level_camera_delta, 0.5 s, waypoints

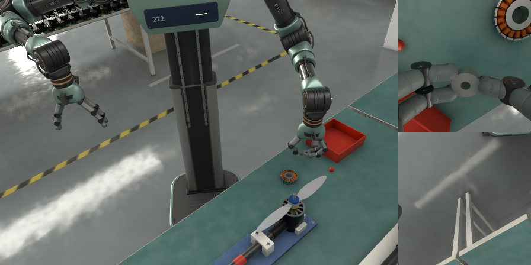R -431 573 783, 0 100 0, 100 0 4, 126, tips 0 -75 146, 12 74 147, -12 74 147. L 304 803 804, -1 100 0, -99 -1 14, 17, tips 0 20 129, 12 -14 130, -12 -14 131. Base. Camera 868, -6 64 77, 100 10 0

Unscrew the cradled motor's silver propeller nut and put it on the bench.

R500500500500500500500 L519559544500571500485t500493497i500508495m500509495 B500500500
